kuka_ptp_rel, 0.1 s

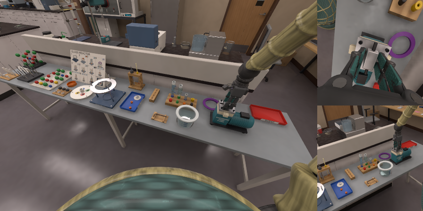R joints 149 17 -14 113 -12 -33 98, 644 -442 182, 0 0 -100, 94 -33 0, 36. Torso joints 625. Base. Head 0 46. Camera 131 -1 694, 70 0 -72, 0 -100 0

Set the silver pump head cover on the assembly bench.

PTP_REL {A1 -0.20, A2 0.03, A3 0.05, A4 -0.17, A5 0.03, A6 -0.10, A7 0.00}
GRIP(15.0)
